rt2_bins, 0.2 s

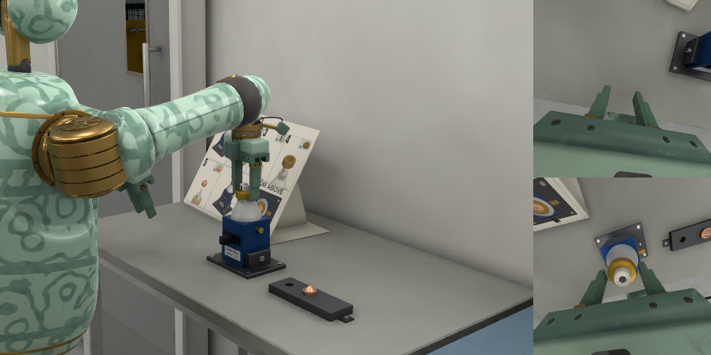R 562 23 171, 0 0 -100, -8 -100 0, 56. L 427 222 104, 37 0 -93, 1 -100 0, 40. Base. Camera -434 -1250 626, 62 74 -25, 77 -64 1

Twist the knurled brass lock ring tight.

0 128 128 128 128 128 127 158 128 128 128 128 128 128 162 128 128 128
